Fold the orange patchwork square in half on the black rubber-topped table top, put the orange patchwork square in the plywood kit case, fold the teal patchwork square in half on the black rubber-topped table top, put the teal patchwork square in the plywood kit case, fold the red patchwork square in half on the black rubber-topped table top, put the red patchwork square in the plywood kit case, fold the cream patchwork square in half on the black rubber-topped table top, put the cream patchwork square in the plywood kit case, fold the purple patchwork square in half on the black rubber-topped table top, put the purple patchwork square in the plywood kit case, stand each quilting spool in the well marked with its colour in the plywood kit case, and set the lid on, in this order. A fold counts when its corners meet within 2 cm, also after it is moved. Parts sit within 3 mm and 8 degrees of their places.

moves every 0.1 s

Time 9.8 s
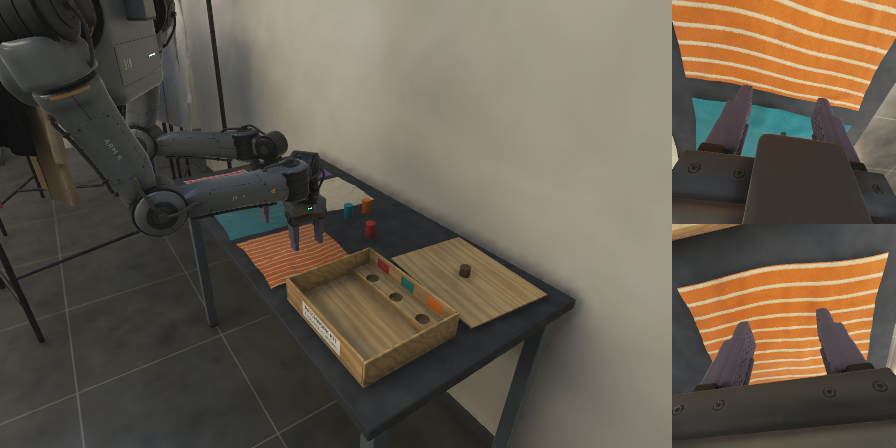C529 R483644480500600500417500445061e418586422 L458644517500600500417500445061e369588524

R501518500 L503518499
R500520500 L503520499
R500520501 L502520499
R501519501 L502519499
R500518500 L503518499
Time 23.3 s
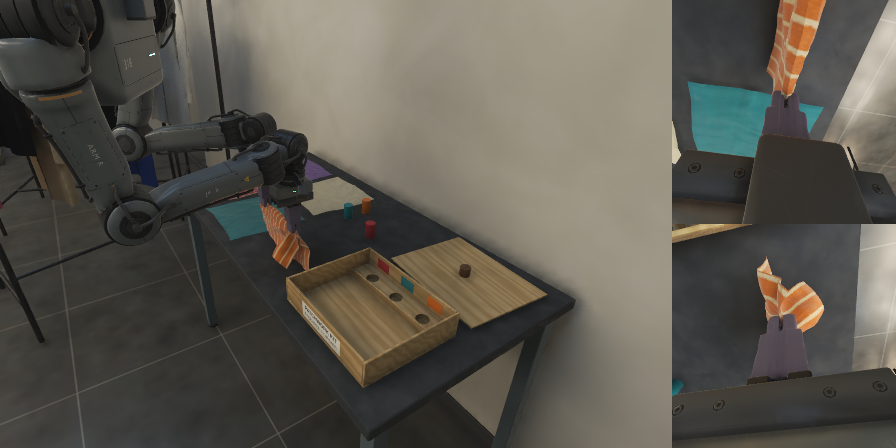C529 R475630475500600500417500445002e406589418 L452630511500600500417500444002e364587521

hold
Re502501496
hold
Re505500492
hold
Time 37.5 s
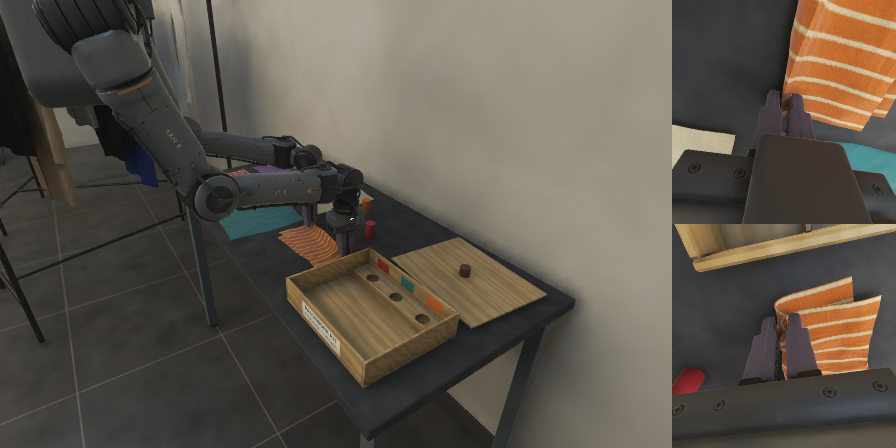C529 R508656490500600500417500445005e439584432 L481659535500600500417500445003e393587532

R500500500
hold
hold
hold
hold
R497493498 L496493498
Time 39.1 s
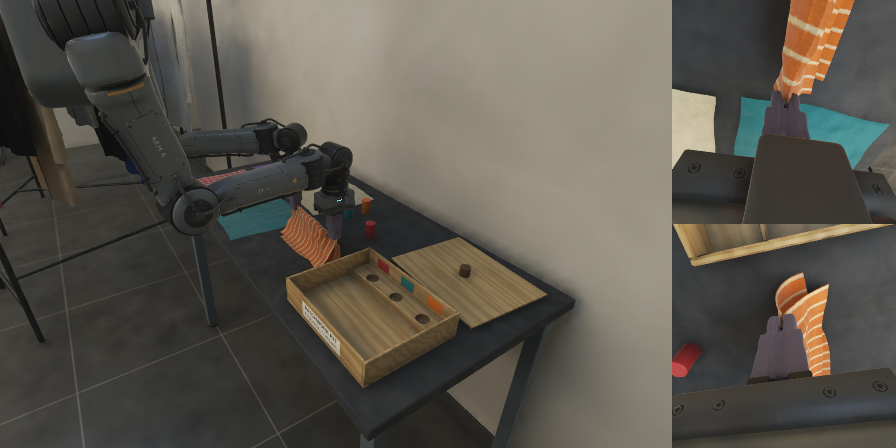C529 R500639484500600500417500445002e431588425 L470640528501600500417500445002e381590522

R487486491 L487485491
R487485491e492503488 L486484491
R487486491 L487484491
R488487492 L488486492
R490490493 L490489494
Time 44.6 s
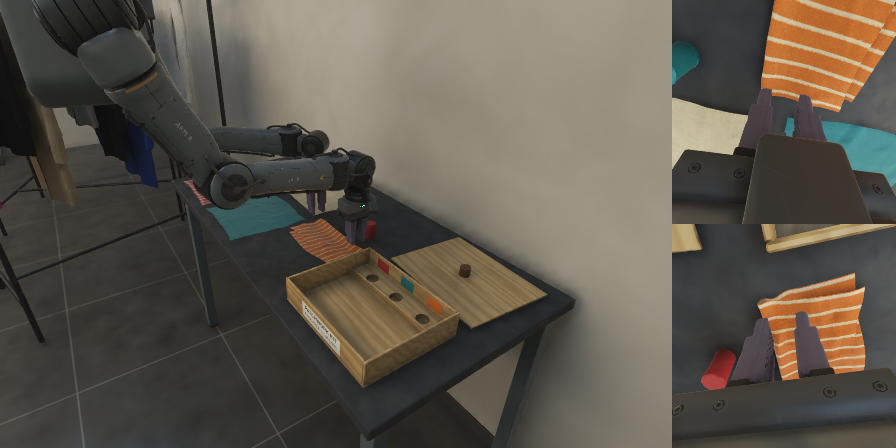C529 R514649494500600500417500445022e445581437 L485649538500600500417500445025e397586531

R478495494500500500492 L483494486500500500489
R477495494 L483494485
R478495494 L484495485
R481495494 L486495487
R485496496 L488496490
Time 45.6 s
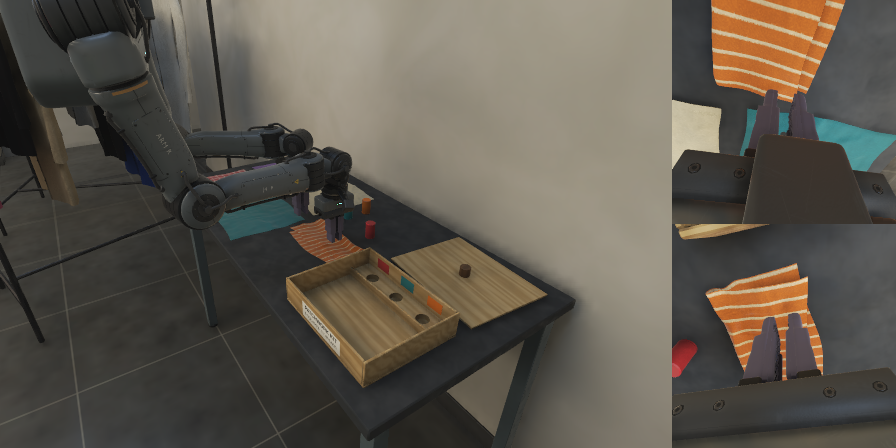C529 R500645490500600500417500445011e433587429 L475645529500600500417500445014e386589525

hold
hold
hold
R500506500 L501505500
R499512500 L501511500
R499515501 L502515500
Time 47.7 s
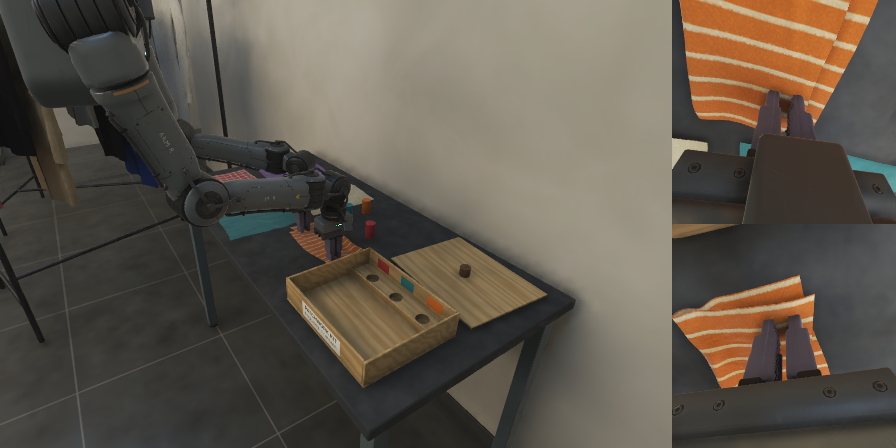C529 R500661490500600500417500445011e434586430 L476661528500600500417500445011e389588531

R503500497 L499500495
R503500497 L499500495
R503500497 L499500495
R503500498 L500500495
R503500498 L499500495
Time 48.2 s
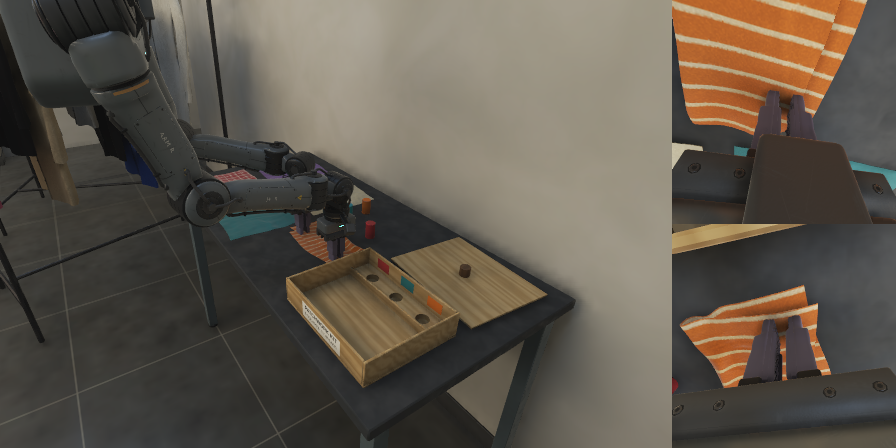C529 R502661489500600500417500445011e435586430 L476661525500600500417500445011e388589530

R503500498 L499500496
L499500497
R501500499
hold
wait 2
R500501500 L500501500
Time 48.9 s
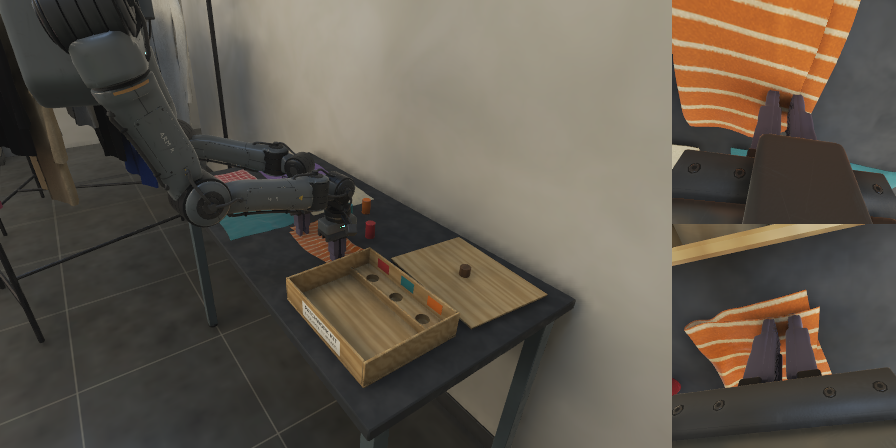C529 R502661488500600500417500445011e436586430 L476661524500600500417500445011e388589530

R500502500e499499504
R500502500e499499504 L500502500
R500502500e500500502
L500502500
hold
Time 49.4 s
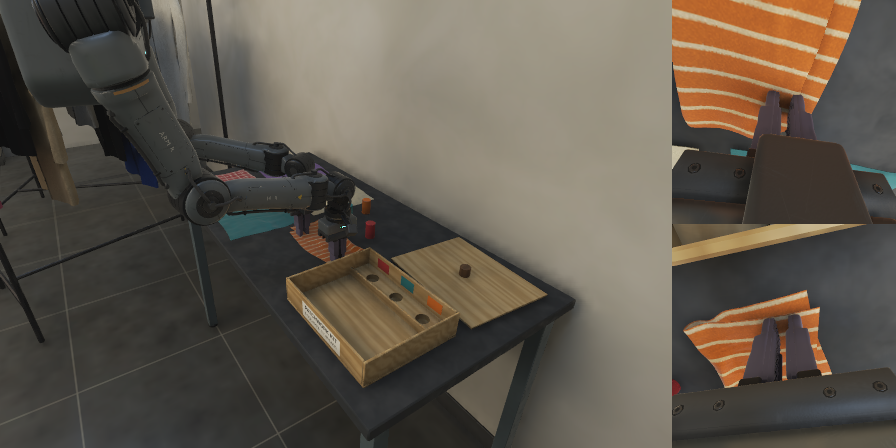C529 R502661488500600500417500445011e435585431 L476661524500600500417500445011e388588530

hold
R501503500 L500502499
R502503499 L500502497
R503502498 L500502496
R504502497 L500502495
R504503496 L499502493
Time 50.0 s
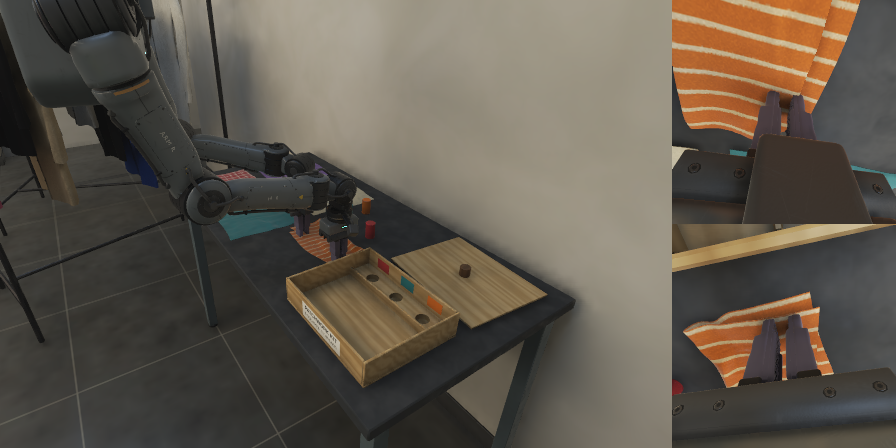C529 R503661488500600500417500445011e436585431 L476661523500600501417500444011e388588530

R504503496 L499502492
R504502495 L499502493
R503502495 L499502493
R503503496 L499502493
R502503496 L499502494
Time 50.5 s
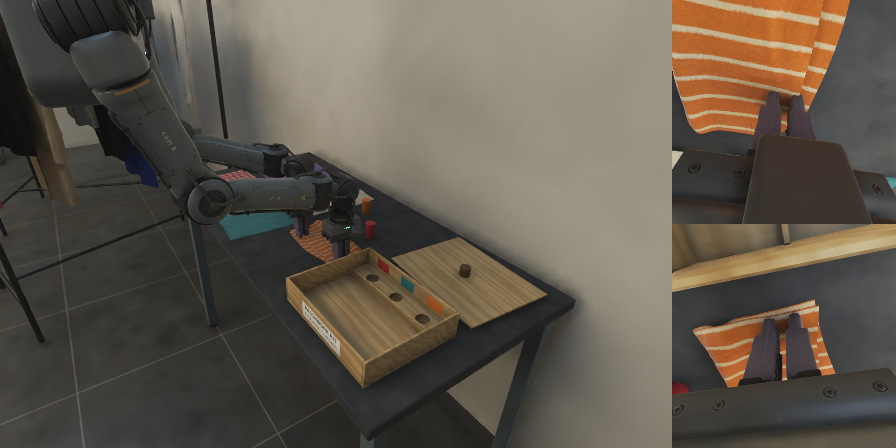C529 R505661487500600500417500445011e436585431 L476661521500600501417501445011e388588530

hold
hold
hold
R500498497 L499497498
R500493497 L499492498
R500489499 L499489499
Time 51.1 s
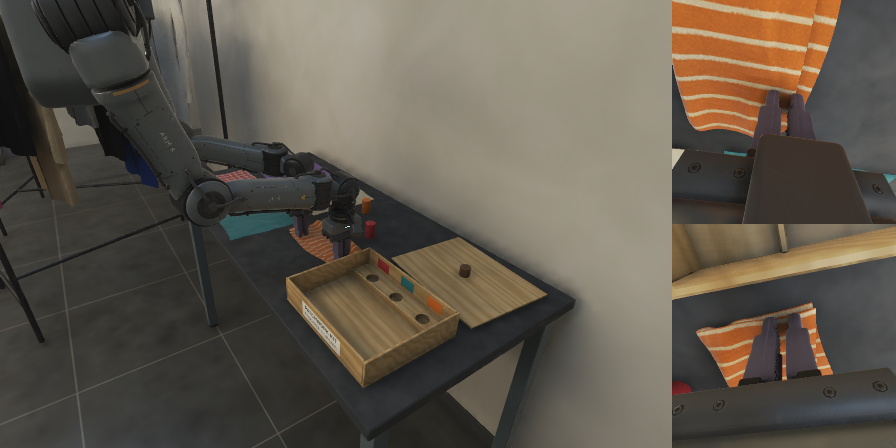C529 R505659486500600500417500445011e436585430 L475659520500600500417500445011e388589529

R501488502500500500506 L501489501500500500506
R503490504 L503490505
R506492505500500500513 L506491509500500500513
R508491507 L508491513
R509489508500500500509 L510489515500500500510
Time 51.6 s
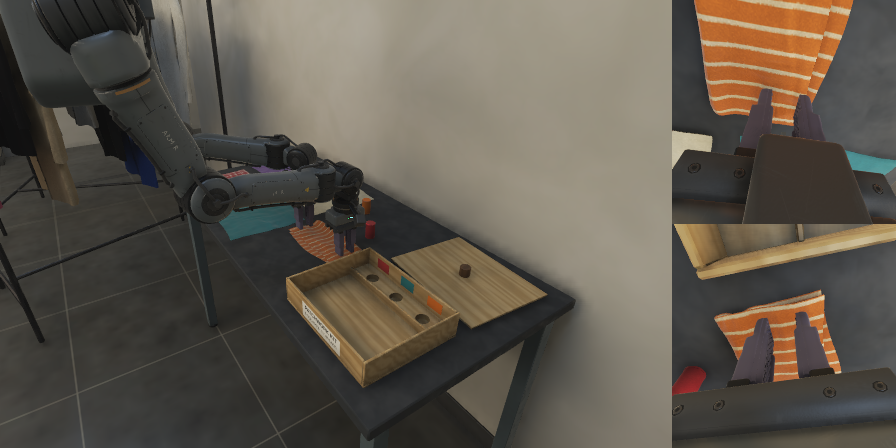C529 R508653488500600500417500445031e438585431 L478653525500600500417500445031e389588528

R510488509 L510488516
R511488509500500500507 L510488516500500500507
R511488509 L510488516
R510489508500500500505 L510489515500500500505
R508490507 L508491513
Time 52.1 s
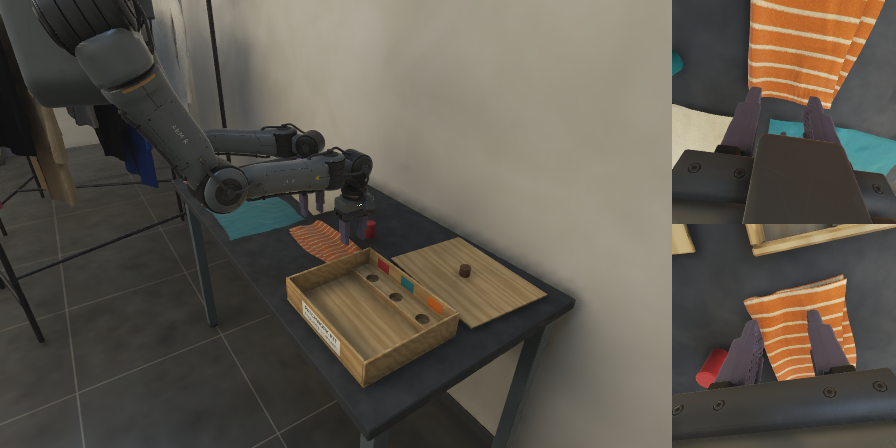C529 R514647493500600500417500445044e443581436 L484647533500600500417500445044e394587528

R506492506 L507493511
L503496506
R501499501
hold
hold
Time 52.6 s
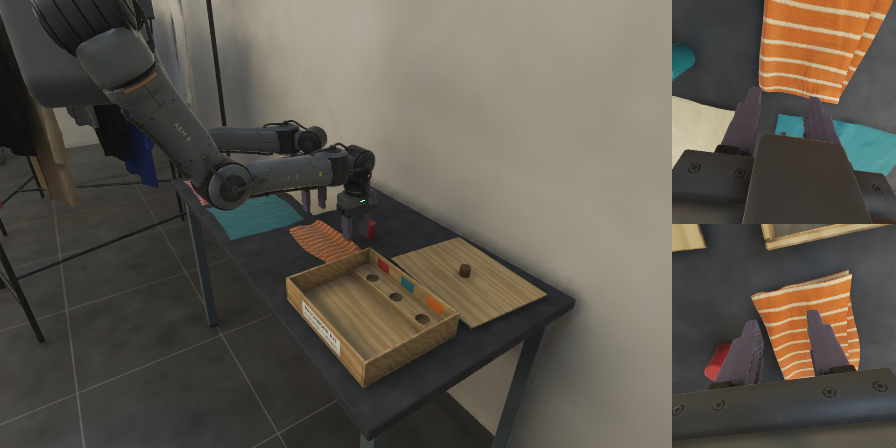C529 R515645494500600500417500445044e445580437 L485645535500600500417500445044e396586529

R502507504500500500497 L505506501500500500497
R504513507 L508513501
R506514509 L510515501
R506514509 L509515501500500500495
R505515508500500500495 L509514501
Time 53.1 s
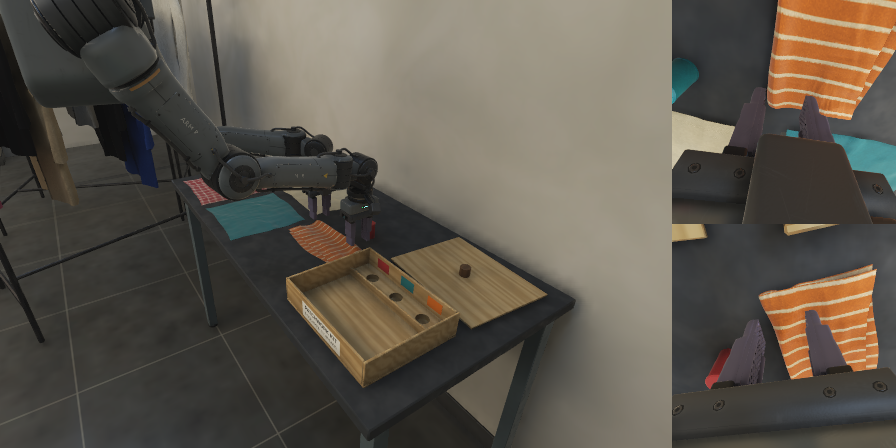C529 R517652498500600500417500445036e449577441 L489652536500600500417500445036e400585532

R504514508 L508514500
R503512505 L505512500
R501510501 L502510500
R500510500 L499510500
R500510500 L499511500
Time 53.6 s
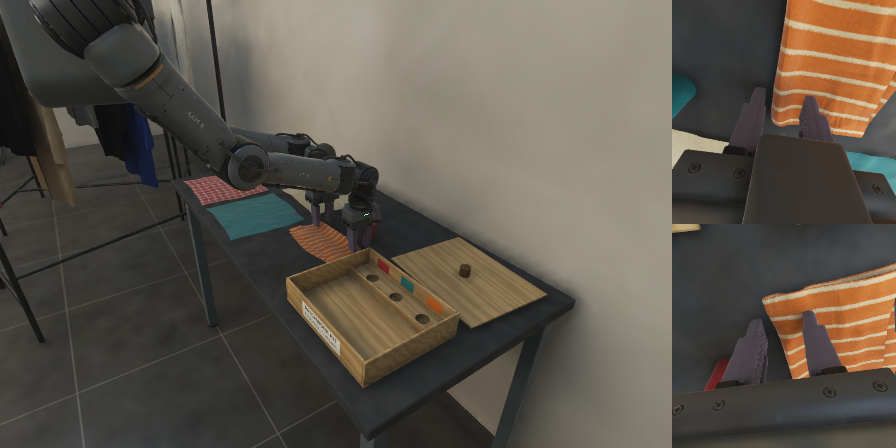C529 R518659500500600500417500445036e453573445 L491659536500600500417500445036e404583534

R500509500 L500510500
R500508500 L501507500
R500505500 L500504500
hold
hold
hold
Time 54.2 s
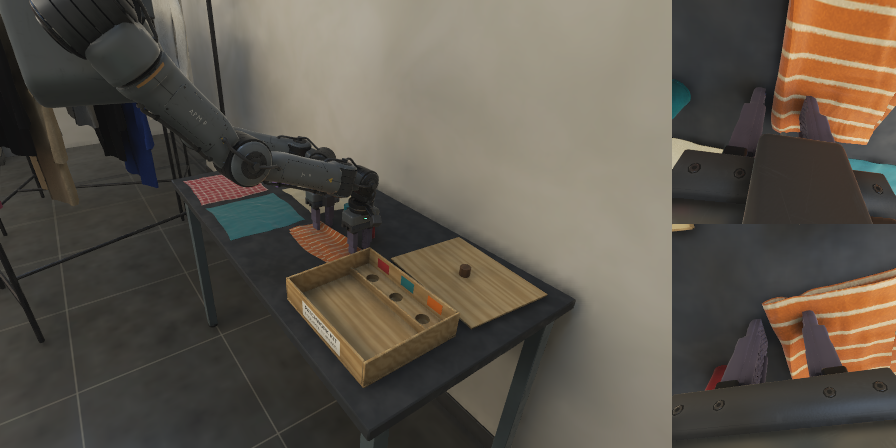C529 R518661500500600500417500445037e454572446 L491661536500600500417500445036e405583534

R498502499500500500492 L499501499500500500492
R497502498500500500485 L497501498500500500485
R496502497 L496501497
R495502497500500500483 L496501497500500500478
R496502497 L496501497
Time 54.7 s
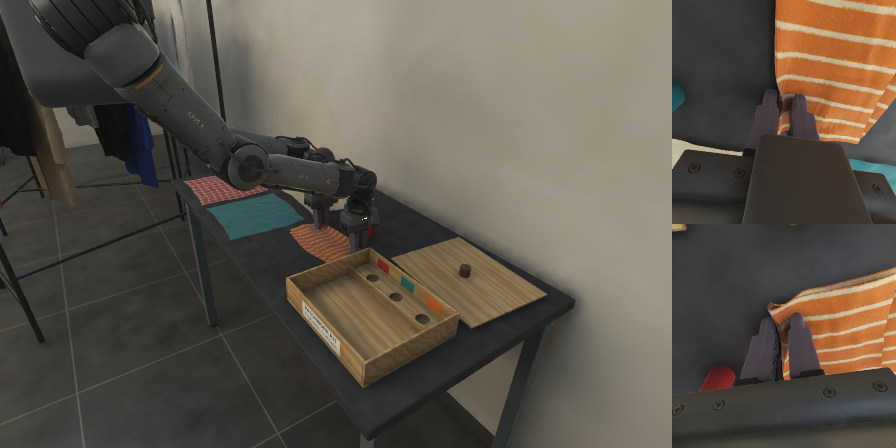C529 R517661499500600500417500445015e453573445 L490661535500600500417500445015e404583534

R496502497500500500493 L496502498500500500492
R495502497 L495502497500500500500
R495502496 L493503497
R494502495500500500495 L492503497
hold
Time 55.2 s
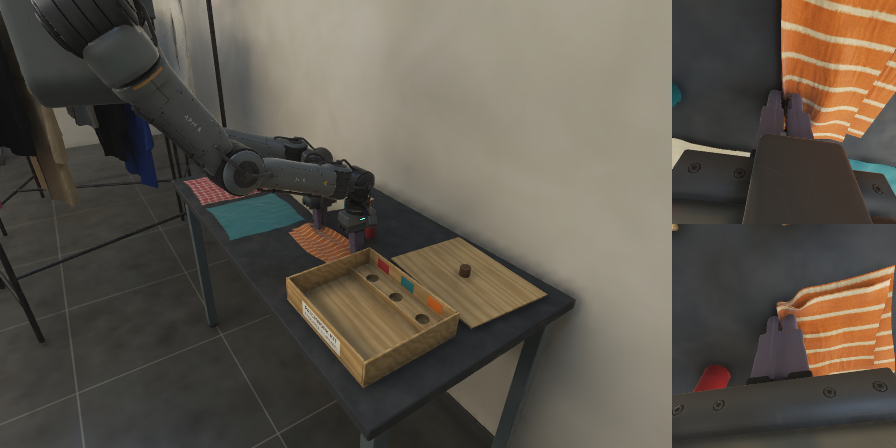C529 R516661499500600500417501444003e450576443 L489661534501600500417501445008e401584534

R497503496 L494503499
hold
hold
L496504499
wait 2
R497501496 L495502499
R494494495 L493495497
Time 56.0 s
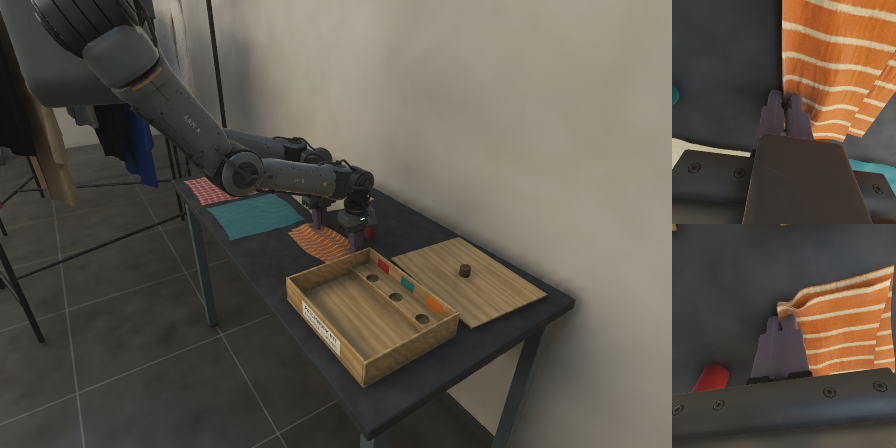C529 R515661498500600500417500444003e450576443 L488660534501600500417501445007e401584533

R492486493 L490487496
R492481493 L491482495500500500495
R492480495 L494480495
R493480496 L494480496
R493481495 L493480496
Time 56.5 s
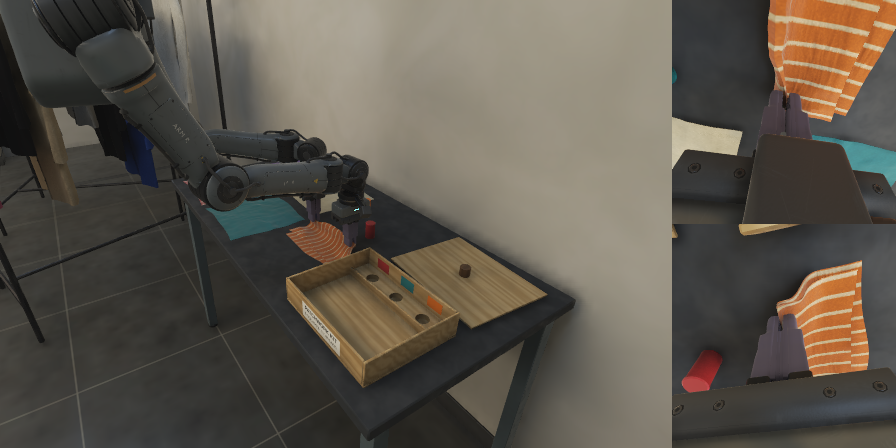C529 R511651495500600500417500445002e443581437 L484651531500600500417500445005e395587530

R492481495 L493481495
R492482495 L494483495
R496490497 L497489497
R499498499 L499497499
hold
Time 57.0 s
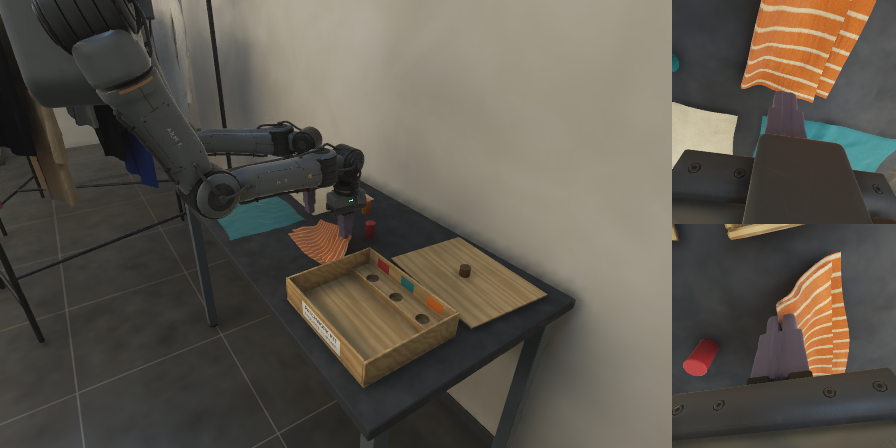C529 R508644493500600500417500445002e440583434 L481644529500600500417500445000e392588526

L500500500
hold
L500500500500500500511
R500500500 L503502502498502499500
L507504504494504497523
L510505505491506495500
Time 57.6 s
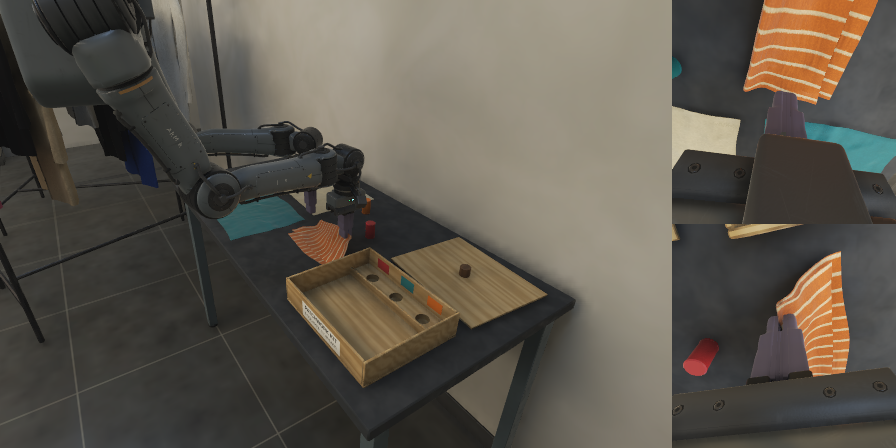C529 R508644493500600500417500445002e440583434 L483645530502600496415500447004e393587525

L510506506491506495530
L510507506491506495500
L510506506491507495513
L510505506491507495500
L509506506491506496500
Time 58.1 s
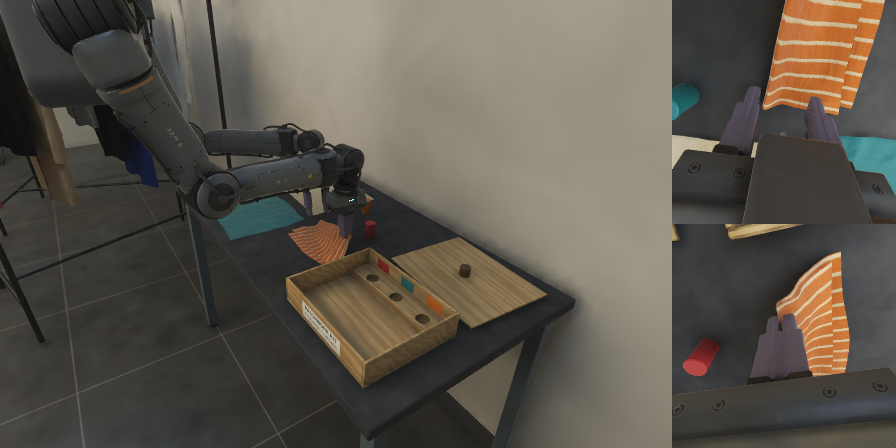C529 R508644493500600500417500445002e440583434 L488648533510597477409500459046e399585521

L508507503494504497500e513495507
L504510499498502498500
L501514497
L501517495
L502516495
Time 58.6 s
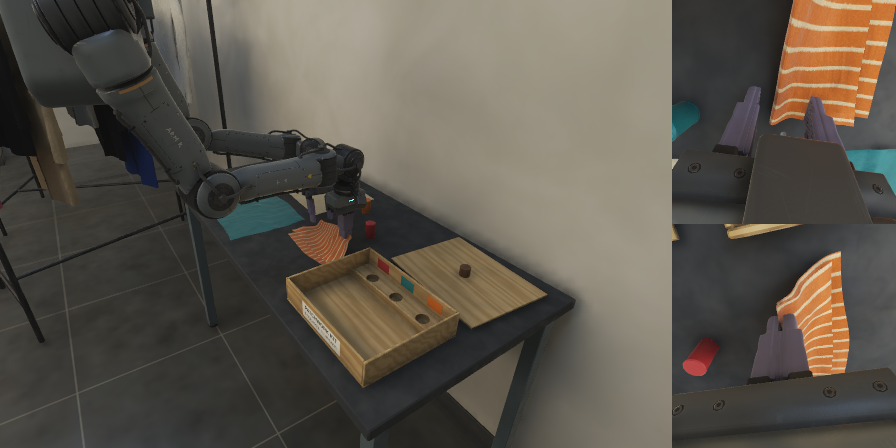C529 R508644493500600500417500445002e440583434 L491655533512595472407500462046e403584525

L502513496
L501509497
hold
hold
L500500500500500500460
L500500500500500500460
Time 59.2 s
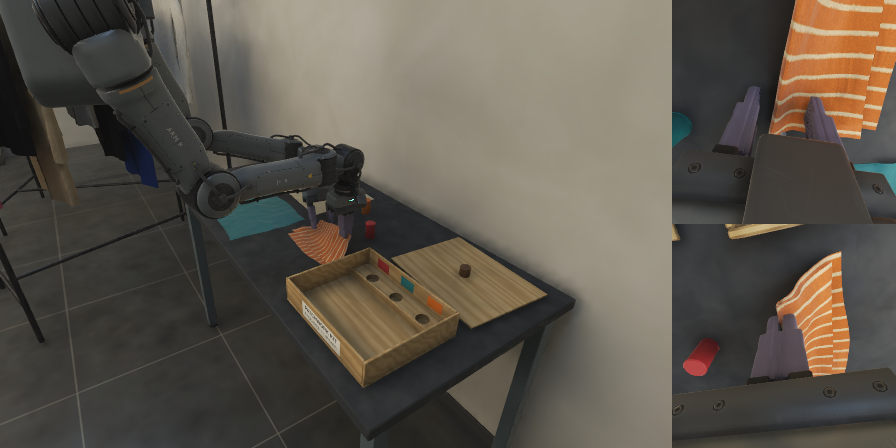C529 R508644493500600500417500445002e440583434 L491659532512595472407500462046e403584527

L500500500500500500460
hold
L500500500500500500463
hold
hold
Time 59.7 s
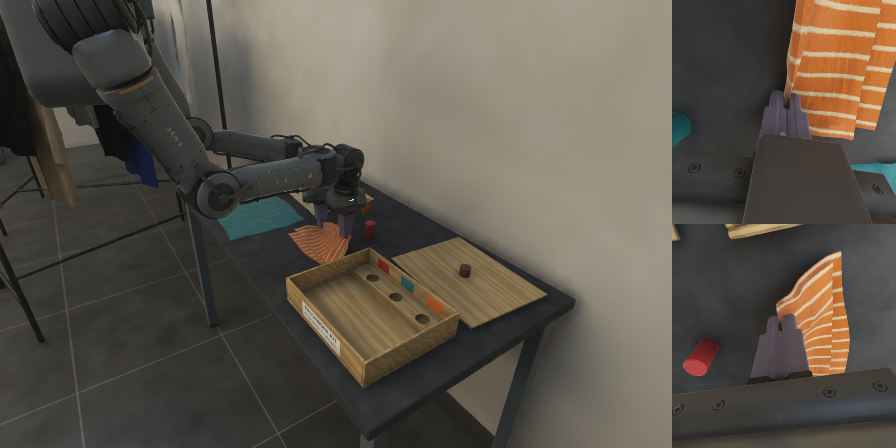C529 R508644493500600500417500445002e440583434 L491659531512595472407500462002e403584527

hold
hold
hold
R499499499 L497494500503498502500
R499497499 L494488499506496503500
R498497498 L492486498507495504500
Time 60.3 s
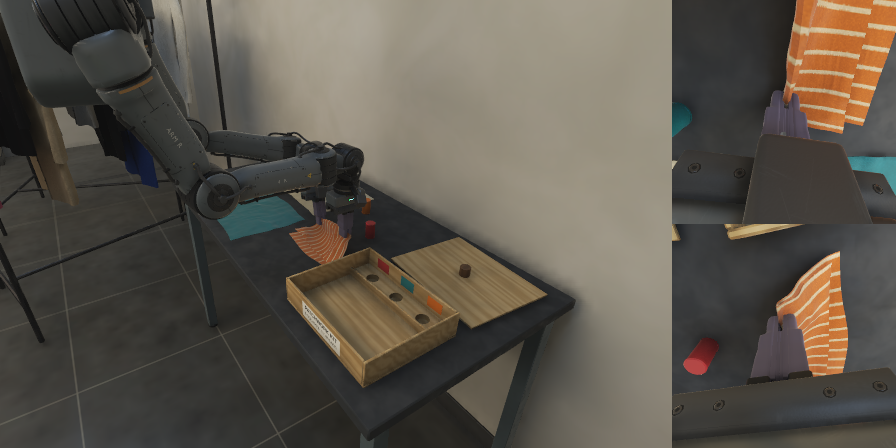C529 R508643493500600500417500445002e439583433 L489655531510597478409500458002e401585526

R498497499 L491486498507495504500
R498497499 L493485498507495504500
R498497499 L492486498507495504500
R498498499 L492486499507495504500
R498498499 L492486498507495504500
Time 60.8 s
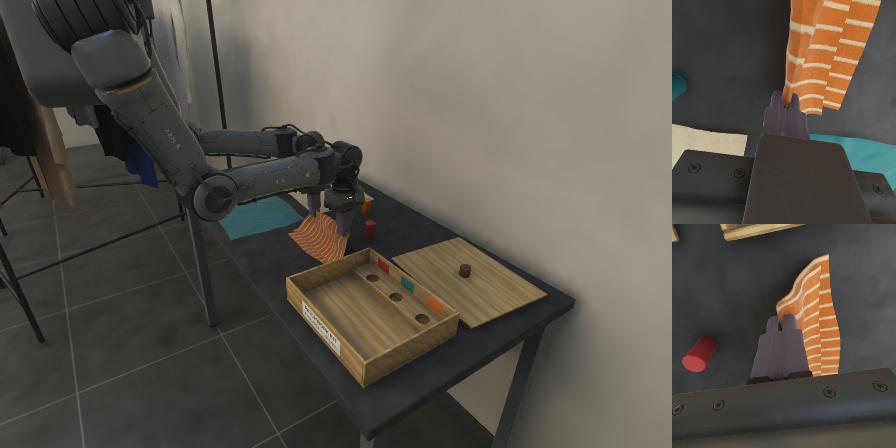C529 R506642492500600500417500445002e438584433 L485647530504600492414499450002e395587525

R498497499 L493485499507495504500
R498496499 L492486499507495503500
R496494497 L492487497504497502500
R493492496 L491489495
R491490494 L490488494
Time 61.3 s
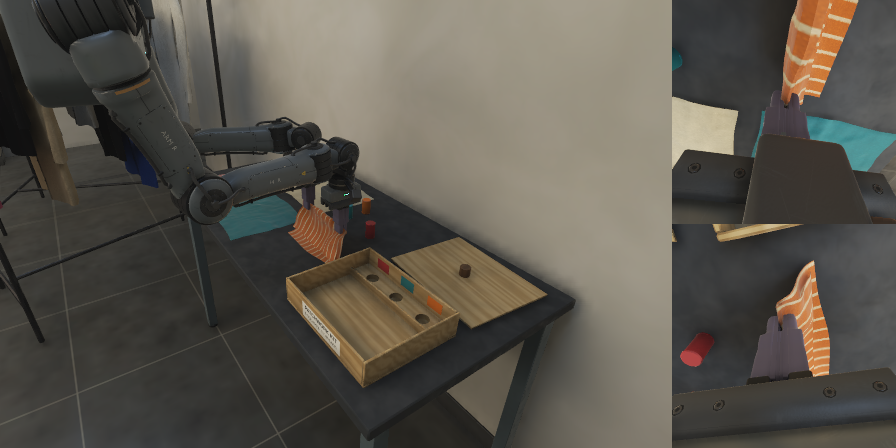C529 R504639491500600500417500445002e437585431 L480640528500600500416500445002e392588525

R490488493 L489486493
R490486493 L488485492
R489486492 L488484492
R489486492 L488484492
R489487493 L489485492
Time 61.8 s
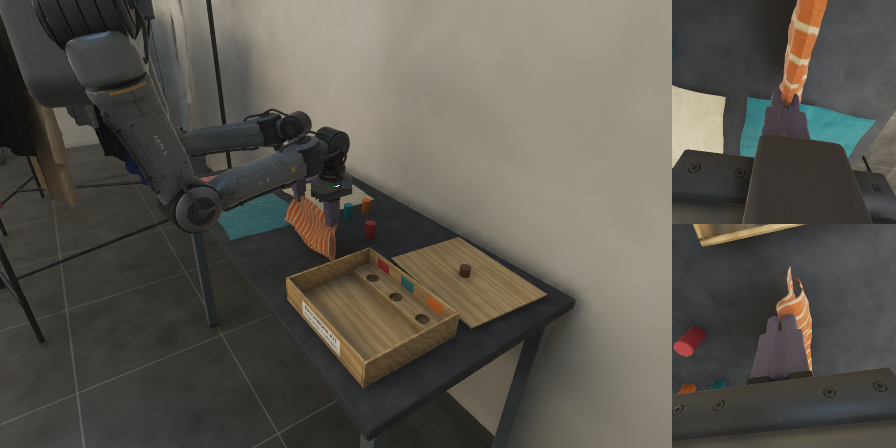C529 R498631487500600500417500445002e432587426 L474631524500600500416500445002e386589519

R491488494 L490488493
R493491495 L492490495
R496495497 L495494498
hold
hold
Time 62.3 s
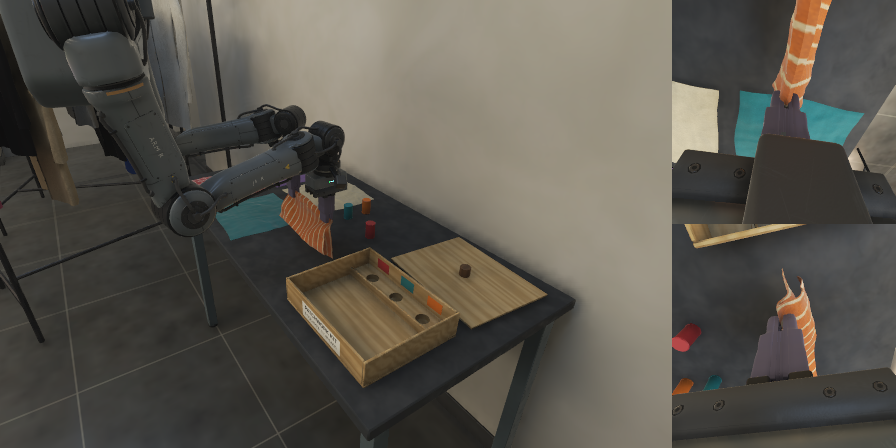C529 R495628485500600500417500445002e429588424 L471628522500600500416500445002e384589516

hold
hold
hold
hold
L500500500
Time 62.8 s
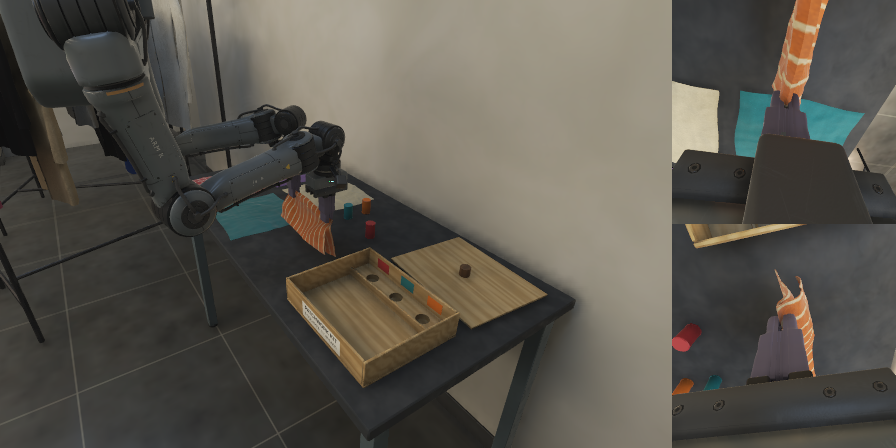C529 R495628485500600500417500445002e429588424 L471628522500600500416500445002e384589516

hold
R501496500 L500496500
R501491501 L501491500
R501485501 L502485500
R501482501 L502482501
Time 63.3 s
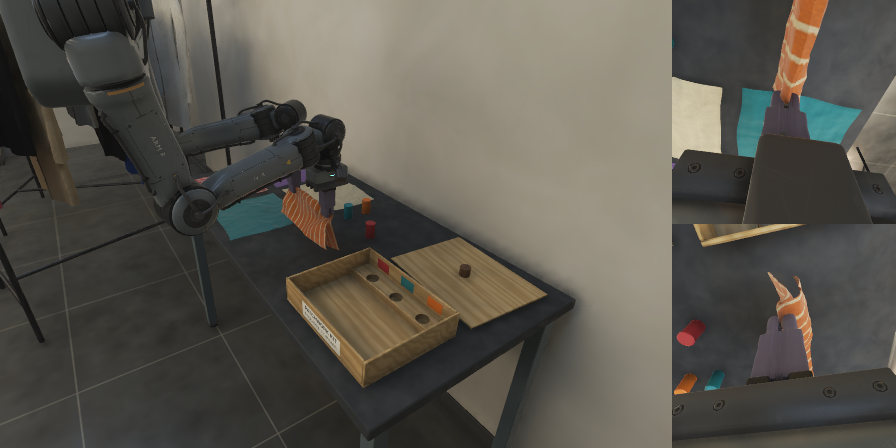C529 R496624485500600500417500445002e430588425 L471624522500600500416500445002e385588515

R501480501 L501480501e505499500
R501480501 L501480501e505500502
R501482502 L502482501e505500507
R501484501 L502484500e503501517
R501490501 L501490500e501501518
